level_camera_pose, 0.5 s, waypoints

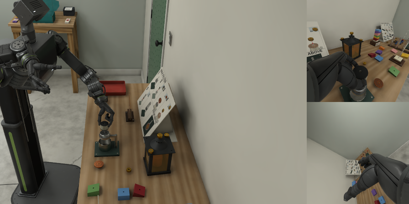R -319 518 890, 98 7 -20, -22 32 -92, 81, tips 13 -10 103, 18 89 104, 3 90 105, -11 90 102, -24 88 86. L -183 925 1144, -15 73 -67, -98 -1 20, 22, tips 12 -14 104, 13 -61 105, 6 -38 53, -9 -36 47, -18 -35 43. Base. Camera 1096, 4 56 83, 100 -7 0
R420629473598507480478532408081t500500500i500500500m500500500r500500500l500500500 L454731536485573433402499520022t500500500i500500500m500500500r500500500l500500500 B500500500

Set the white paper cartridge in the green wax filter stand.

R420629472598507480478532408081 L454738536485573433402499520007t501483496i502515497l501501501
